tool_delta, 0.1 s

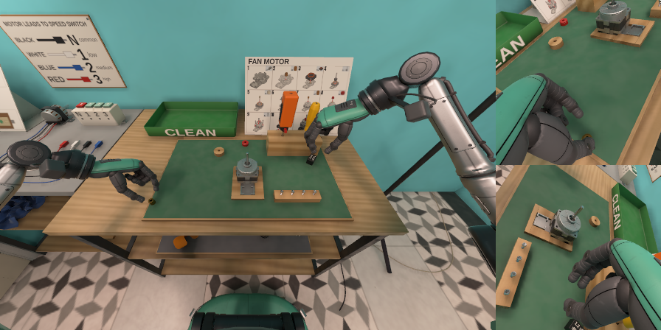R 199 300 336, 0 100 0, -97 0 25, 20, tips 15 29 124, 23 64 125, 6 64 125, -10 40 66, -21 39 59. L -281 394 258, 32 92 -23, -61 1 -79, 16, tips 15 -25 125, 15 -68 126, 6 -43 74, -10 -40 66, -22 -39 59. Base. Head 0 39. Camera 454, 0 74 68, 100 0 0

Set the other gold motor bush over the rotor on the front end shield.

R500500500500500500501t500499500i500501500m500500500r500501500l500500500 L494505505500501498500t500500500i500500500m500500500r500500500l500500500 B500500500
